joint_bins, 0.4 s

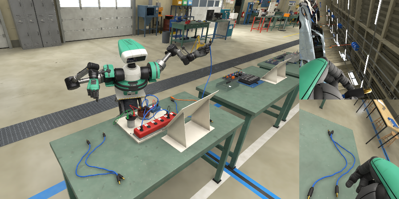R joints 81 76 -32 121 77 -99 44, 466 -324 284, 1 1 -100, 99 -14 1, 16, tips 15 25 124, 16 68 125, 6 44 74, -10 40 66, -21 39 60. L joints 52 136 -27 127 7 -86 -145, 355 561 603, 65 36 67, 48 -88 0, 2, tips 15 -35 124, 16 -58 126, 6 -45 63, -10 -43 55, -22 -42 51. Torso joints 179. Base. Camera 1649 -332 917, -83 27 -48, 29 96 4

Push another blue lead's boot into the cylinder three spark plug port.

128 128 128 128 128 128 128 40 128 128 128 128 128 128 128 128 128 128 128 128 128 128 128 128 128 128 128 128 128 128 0 128 128 128 128 128 128 128 128 128 128 128 128 128 128 128 128 128 128 128
